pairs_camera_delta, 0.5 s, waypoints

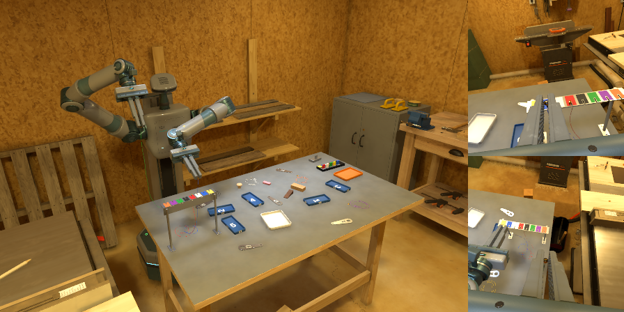R -391 -134 1398, 32 94 -14, -86 22 -46, 9. L -159 85 1452, 47 67 -57, -86 23 -45, 9. Base. Camera 909, -3 -92 -39

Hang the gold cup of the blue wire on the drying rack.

R: position x=+0 y=+0 z=+0 grip=-3 | L: position x=+3 y=+31 z=+13 rotation rx=+0.1 ry=-0.1 rz=+0.1 grip=-2 | base forward=+0 left=+0 turn_left=+0.0
